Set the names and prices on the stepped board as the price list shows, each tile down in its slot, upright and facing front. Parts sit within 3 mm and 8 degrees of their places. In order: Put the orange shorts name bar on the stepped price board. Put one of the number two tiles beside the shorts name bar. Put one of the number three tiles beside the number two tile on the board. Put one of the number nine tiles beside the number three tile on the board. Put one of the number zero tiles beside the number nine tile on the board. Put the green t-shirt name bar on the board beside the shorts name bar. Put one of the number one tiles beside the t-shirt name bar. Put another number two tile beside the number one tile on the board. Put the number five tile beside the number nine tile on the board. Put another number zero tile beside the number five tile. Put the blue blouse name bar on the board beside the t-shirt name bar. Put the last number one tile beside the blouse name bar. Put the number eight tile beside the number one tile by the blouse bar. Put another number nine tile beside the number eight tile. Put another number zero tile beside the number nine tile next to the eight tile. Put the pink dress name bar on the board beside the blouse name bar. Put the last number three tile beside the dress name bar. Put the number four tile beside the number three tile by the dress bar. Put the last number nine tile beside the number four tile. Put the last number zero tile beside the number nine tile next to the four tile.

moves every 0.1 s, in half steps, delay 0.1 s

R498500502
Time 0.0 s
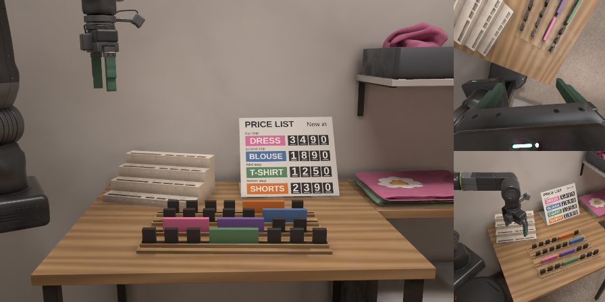C512 R428519514500600500548500412110e349438555

B501499496
B504496485
R500498500 B509492469
B513487455
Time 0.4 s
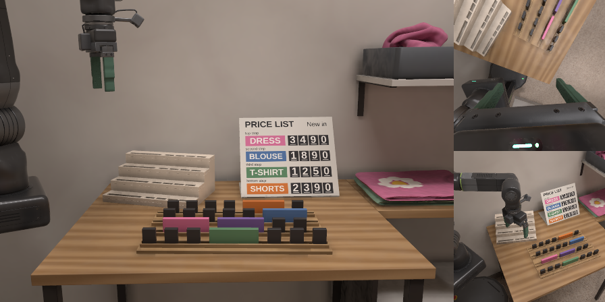C512 R428519510500600500545500411110e350438555

B516484444
B518482435
B519480430
B519479428
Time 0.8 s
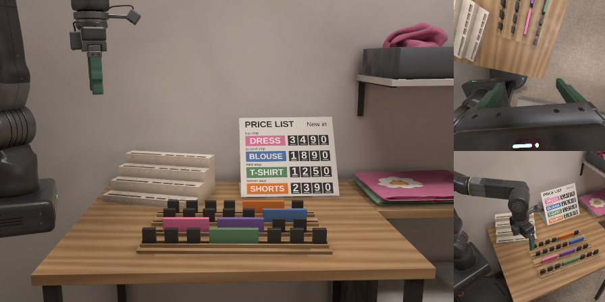C512 R429519490500600500529500404110e359438548

B518480430
B517482436
B515485446
B512488457
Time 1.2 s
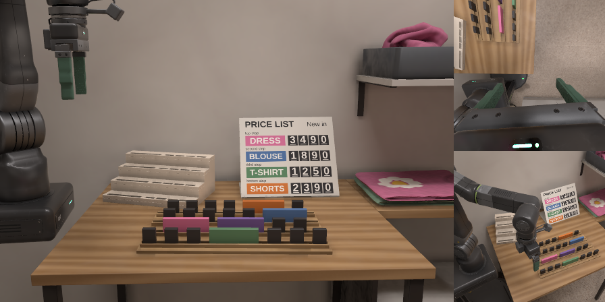C512 R426519466500600500509500400110e368438537

B508492471
B503497486
hold
hold
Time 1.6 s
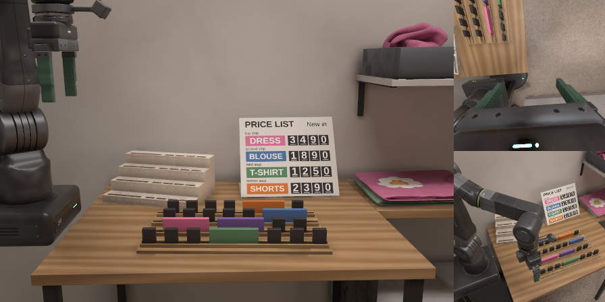C512 R423519458500600501502501400110e372438532

hold
hold
R515508515500500500460
R533516529500500500460
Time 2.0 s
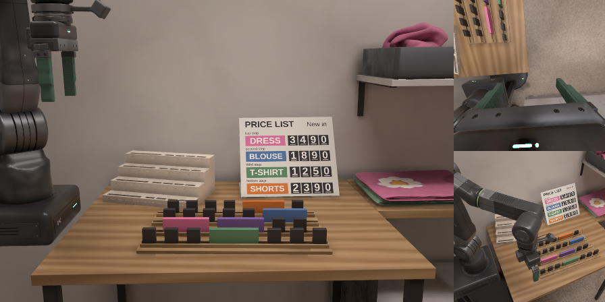C512 R423519458500600500502500400110e371438532

R552526544500500500460
R565534553500502500460
R573540560500502500460
R578542564500500498460
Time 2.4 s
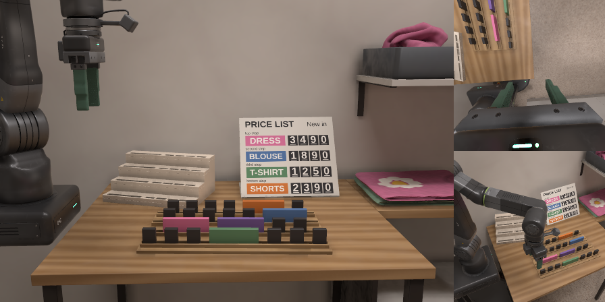C512 R433524466499600500502500400066e374438532

R578544566500500498479
R578544566
R580546566500502500500
R580546566
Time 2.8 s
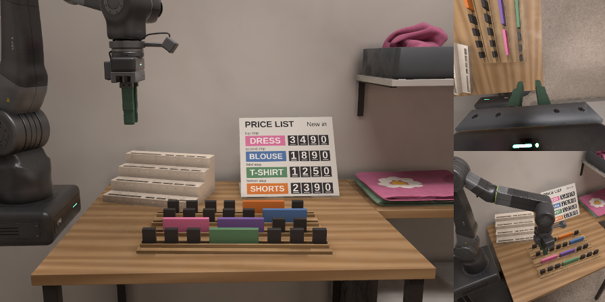C512 R452535482499600500501500400024e381439531

R578546564502502498500
R578546564
R578546564
R578548564
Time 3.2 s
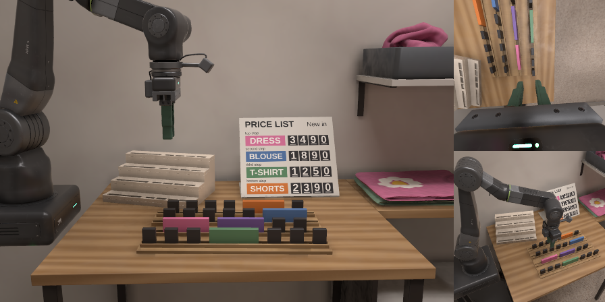C512 R467544494499600500500500400024e394442531

R577550562500502498500
R575550562
R575550562
R575550562
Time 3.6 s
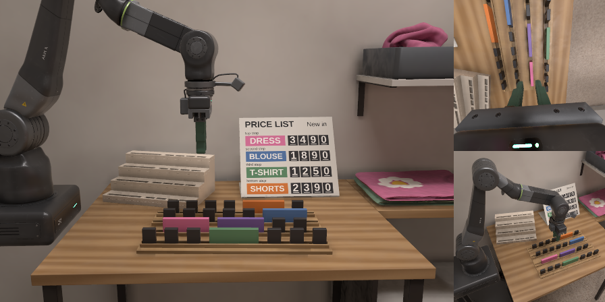C512 R484555507500600500499500400024e409448534

R575552562502502498500
R573554560
R573556558500502500500
R571558558
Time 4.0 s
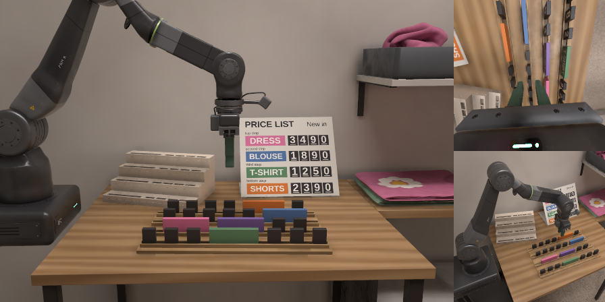C512 R500567521500600500498500400024e425456538

R569562559
R565564553
R554564544
R541560533
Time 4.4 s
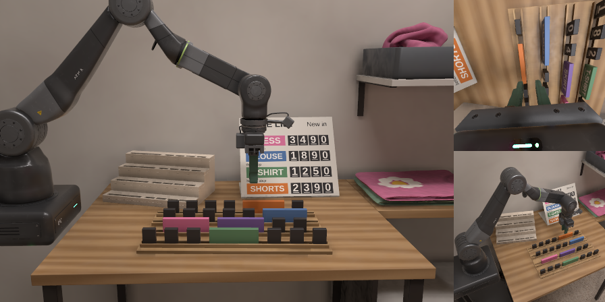C512 R517582534499600500497500400024e440469545

R524548518
R509536507500502498500
R500520502
hold
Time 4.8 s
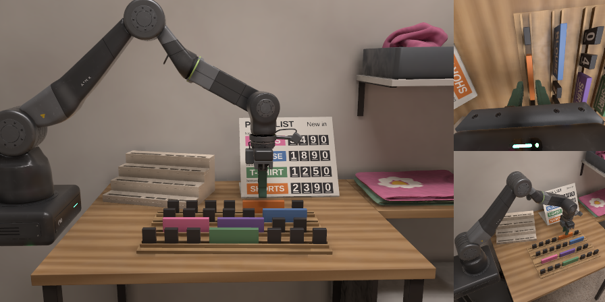C512 R522592538500600499496499400024e448478547

R498498498
hold
hold
hold
hold
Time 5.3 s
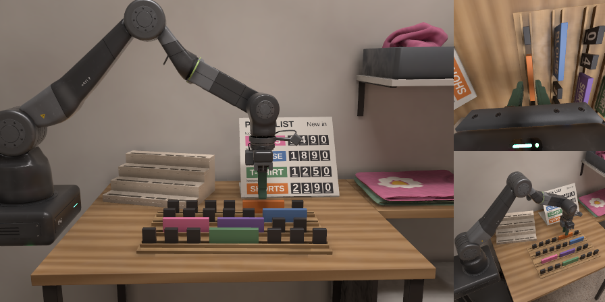C512 R522592538500600500496500400024e448478547

R498496498
hold
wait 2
R502500496
R503504494
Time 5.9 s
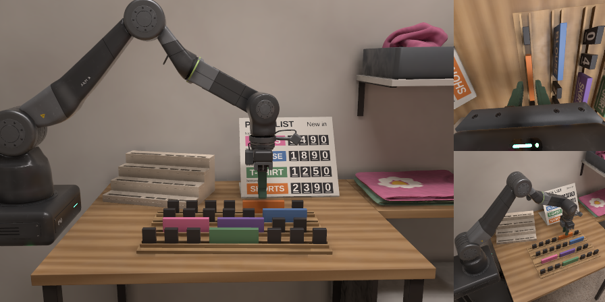C512 R522592538500600500496500400024e448478547

R504520496
R500534500
R498534500
R498522500502500500476
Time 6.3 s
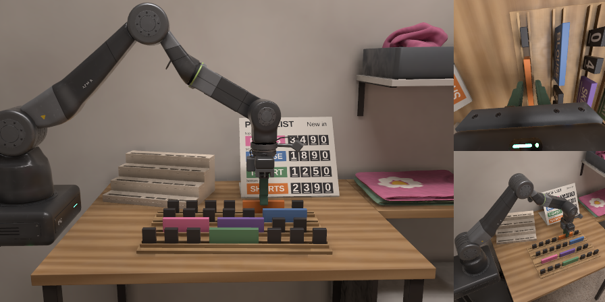C512 R522597537500600500496500400024e450481547

R498510500
hold
hold
hold
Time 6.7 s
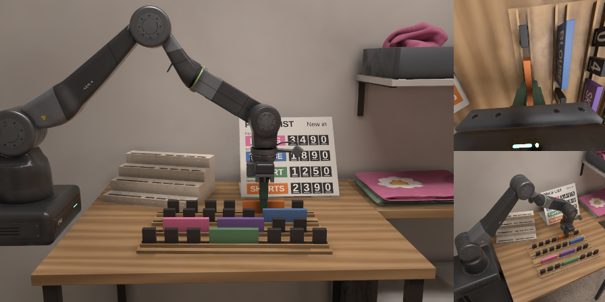C512 R522600537500600500496500400011e451482547

hold
R498494498
R498480498
R496460500500498498500
R488440505500490498500
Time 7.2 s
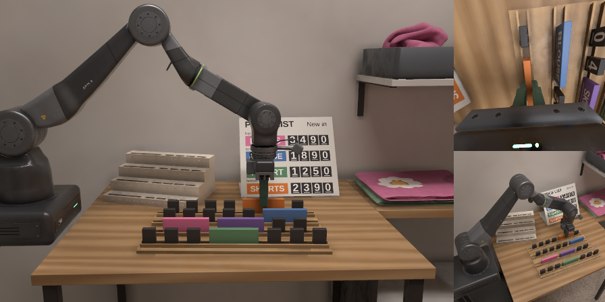C512 R522598537500600500496500400011e450481547

R477428508500478500500
R457434516500464500500
R442448521498450500500
R430462524498440500500
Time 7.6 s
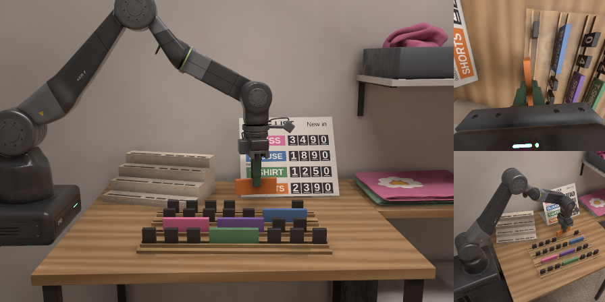C512 R518585539501600501512500401011e442472547

R426472526500434502500
R422480528500432502500
R420486529500434500500
R420492529500434500500
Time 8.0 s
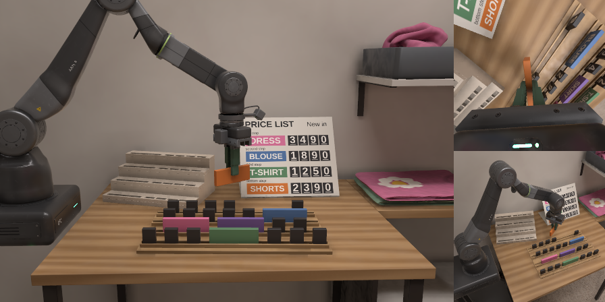C512 R500578545500600500562500422011e430461550

R420494529500432500500
R420498529500432502500
R420500529500432502500
R420504529500432500500
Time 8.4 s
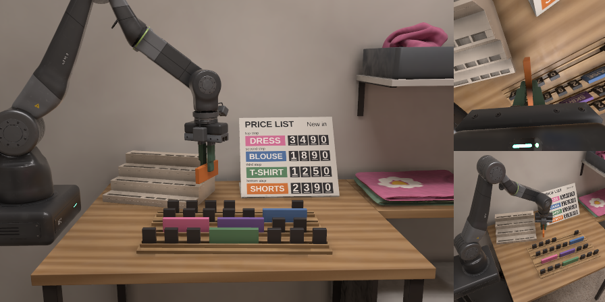C512 R483578551500600500592500462011e419453552

R420504529500432500500
R420506529500432500500
R422508528500432500500
R422510526500432500500
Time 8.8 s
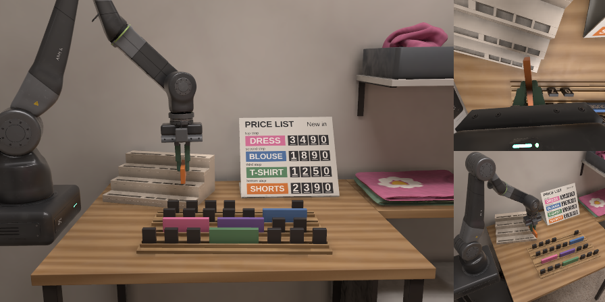C512 R466579558500600500599500512011e409449554

R420512527500434500500
R420514527500434500500
R422516526500432502500
R424518528500432502500
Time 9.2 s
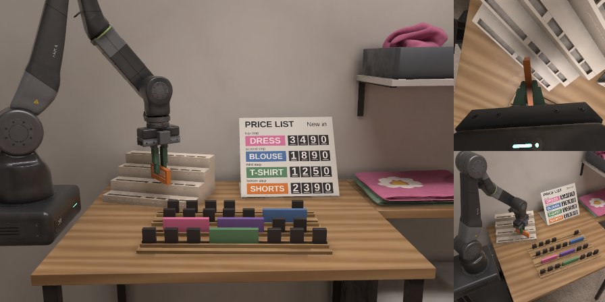C512 R449582564501600500581500559011e400445557

R424520528500434500500
R424522526502440500500
R426524524502446500500
R434528524500460502500
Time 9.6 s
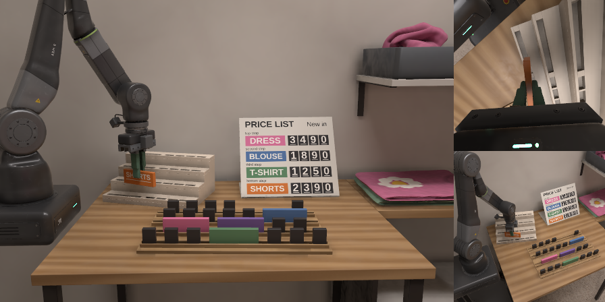C512 R433587570501600500544500590011e395444561

R445532519500474502500
R467530511
R484524503
R496512500500500500500
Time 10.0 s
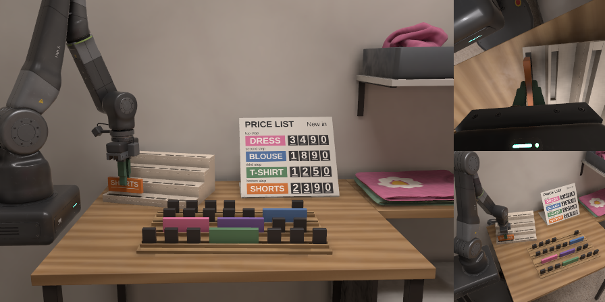C512 R423593573500600500529500596011e395446568

hold
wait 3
R500500500
R502502500
hold
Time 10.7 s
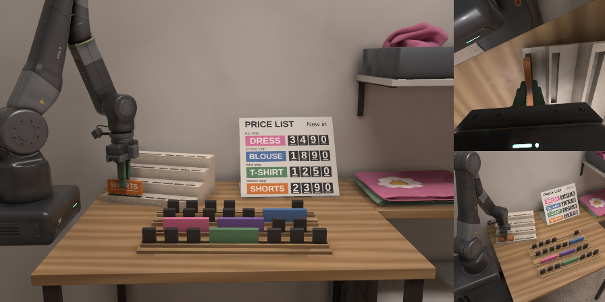C512 R423594573500600500529500596011e396447570

hold
hold
R496498500
R494500502
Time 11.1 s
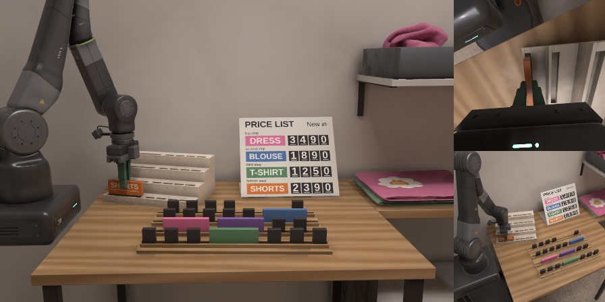C512 R423595574500600500529500596011e397447571

R490500505
R492504505
R496508500
R498510498
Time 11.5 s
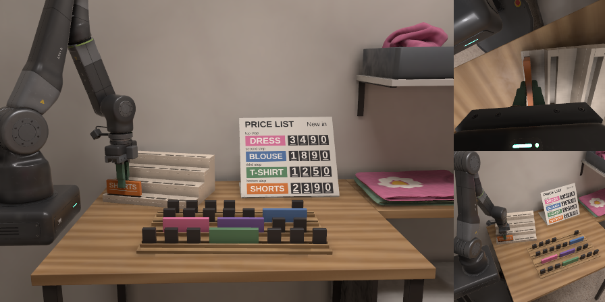C512 R422595575500600500529500596011e396448572

R500510498
R500510500
R500510500
R500510500502500500500
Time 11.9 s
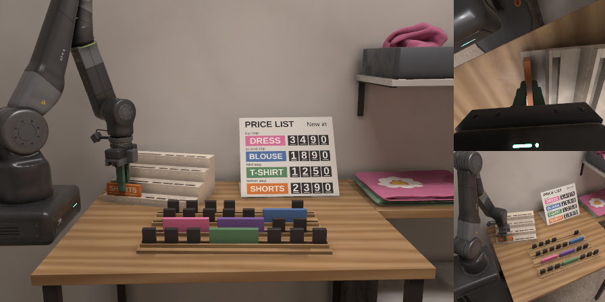C512 R422598575500600499529501596011e398449574

hold
R500500498500500500500
hold
hold
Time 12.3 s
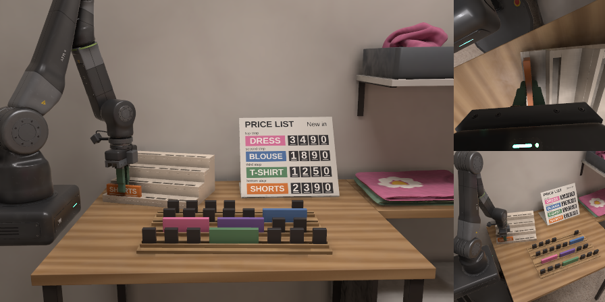C512 R422598574500600500529500596011e399450575

hold
hold
hold
R500500500500500500513
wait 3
R498496498
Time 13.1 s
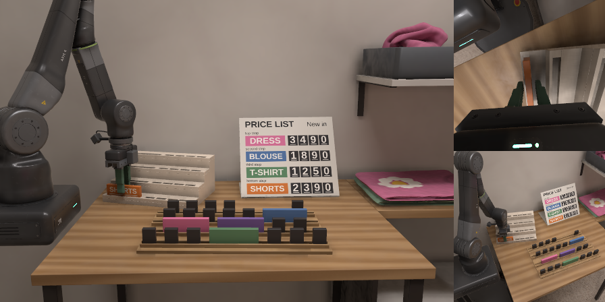C512 R422598575500600500529500596024e399450575

R498478498
R502458496502502500500
R519450486502510500500
R538452475500522500500
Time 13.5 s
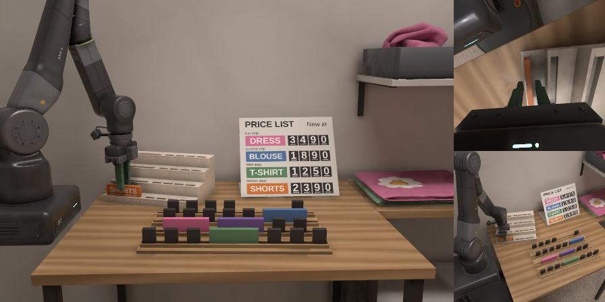C512 R422594574500600500530500596024e395447570

R554462467500538500500
R561472463500550500500
R563480461498560500500
R565484461498566500500
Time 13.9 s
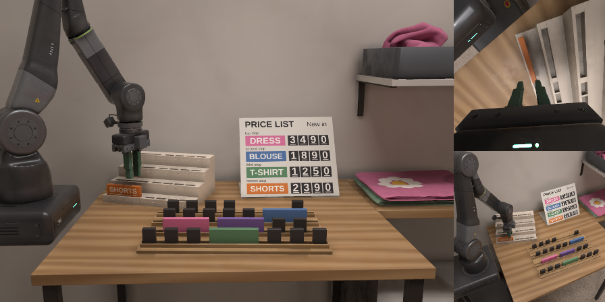C512 R432586568500600501553499585024e393443560

R565488461500568500500
R565490461500568500500
R565492461498566500500
R565492461498566500500
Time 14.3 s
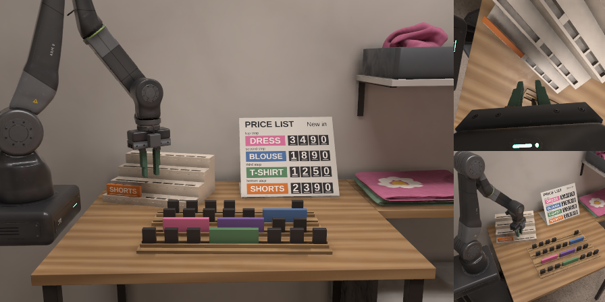C512 R446583560500600501588500548024e399445555

R565494459500568500500
R565494459500568500500
R563496461498568500500
R563498461498568498500
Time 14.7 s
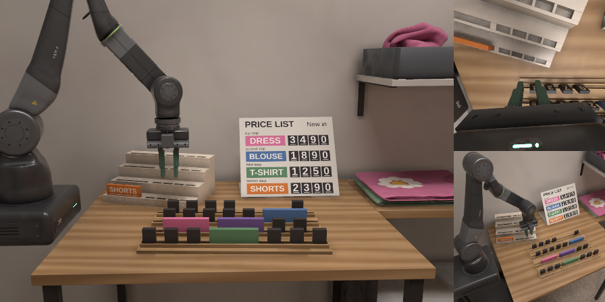C512 R461581551499600501600501499024e407447552

R565500461500568498500
R565500461500566500500
R565500461500566500500
R563502461500568500500
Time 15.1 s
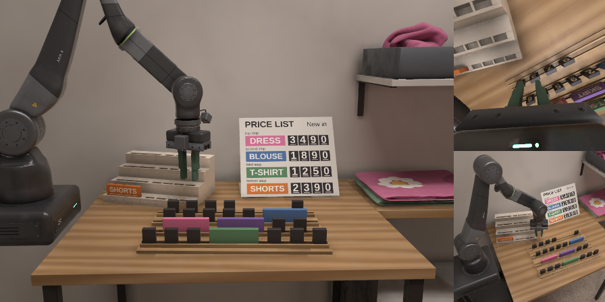C512 R475581542500600501587501451024e416451548

R563504461500568500500
R563504461500568498500
R563506461498568498500
R563508461498566500500
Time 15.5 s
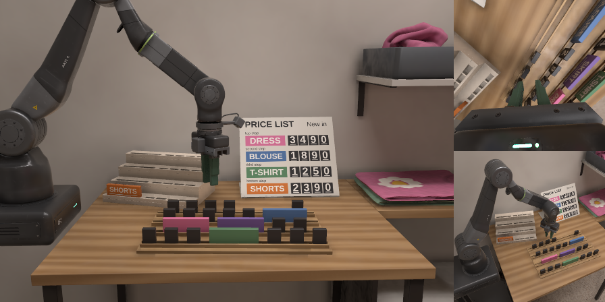C512 R488582535499600501557501418024e426457545

R563512461500560500500
R563516463500554500500
R559524463500540498500
R554530467500526498500
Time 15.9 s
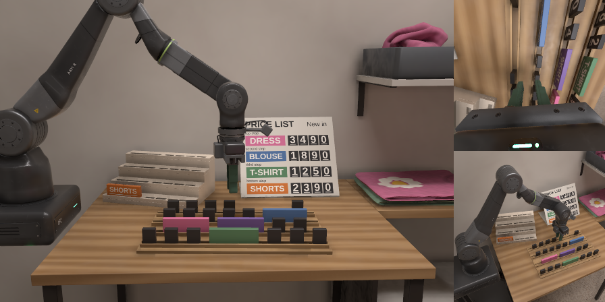C512 R503585525499600500508500400024e436465540

R534534479
R515532491500504500500
R504518498
hold
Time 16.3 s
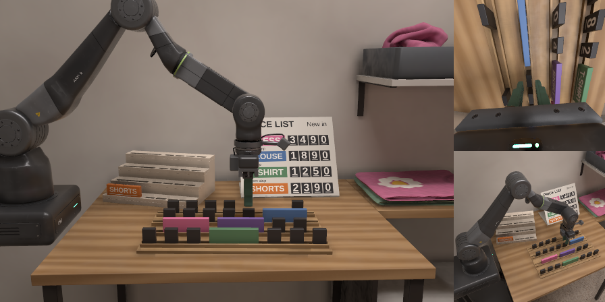C512 R512592521499600501496501400024e444473538

hold
hold
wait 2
R496498502
hold
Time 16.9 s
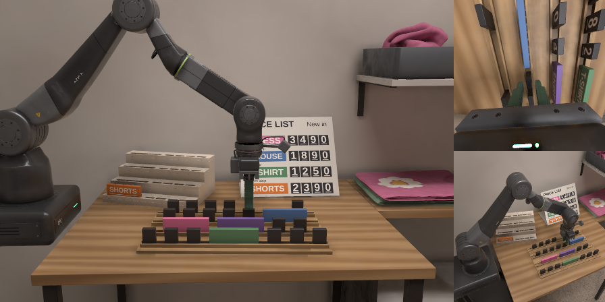C512 R512593520500600500496500400024e444473538

hold
hold
R498516500
R498532500
R498532500
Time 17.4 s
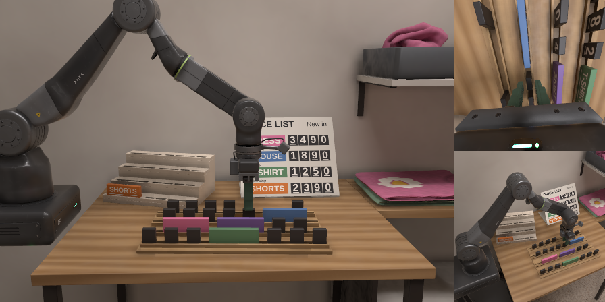C512 R512594521500600500496500400024e445474538

R500522500500500498476
R498510500
hold
hold
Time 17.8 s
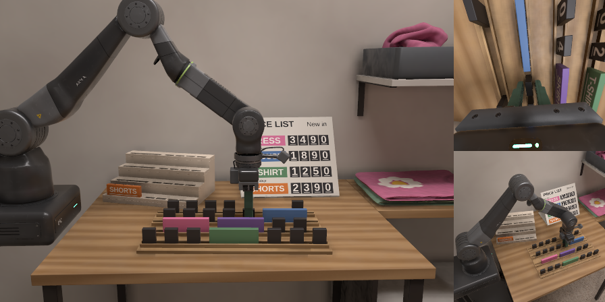C512 R512600521500600500496500400016e447476538

hold
hold
R498496500
R498480500
R498462502500498500500
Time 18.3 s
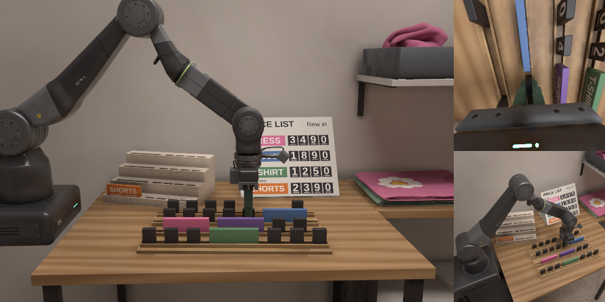C512 R512599521500600500496500400011e447476538

R492448505500488500500
R485442509500478500500
R471446518500464500500
R460456527498450500500
